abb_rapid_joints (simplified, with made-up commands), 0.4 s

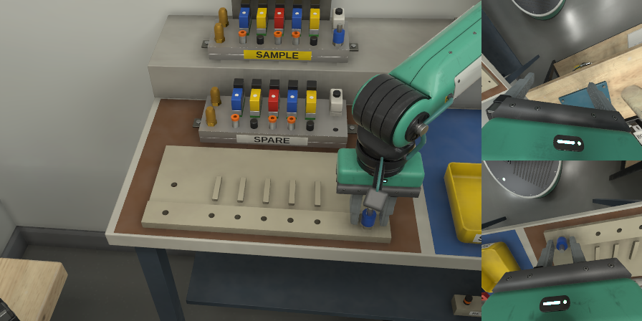R joints 83 53 -102 130 -105 79 -46, 414 -206 22, -1 0 -100, 82 57 -1, 32. L joints 70 58 -51 117 -89 114 -125, 497 315 220, 0 0 -100, 0 100 0, 110. Torso joints 675. Base. Camera 226 255 636, 49 -50 -72, -75 -66 -5
T_ROB_R: MoveAbsJ [83.1,53.1,-102.4,130.3,-104.8,79.4,-45.9], v10, fine, tool0;
T_ROB_R: g_MoveTo 32.3;
T_ROB_L: MoveAbsJ [70.3,58.1,-50.9,117.0,-89.4,114.3,-124.6], v10, fine, tool0;
T_ROB_L: g_MoveTo 110.0;
Set_torso [675.1];
Set_base [0.0,0.0,0.0];

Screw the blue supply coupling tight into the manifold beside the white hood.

T_ROB_R: MoveAbsJ [83.1,53.1,-102.4,130.5,-105.3,79.4,-45.5], v10, fine, tool0;
T_ROB_R: g_MoveTo 0.3;
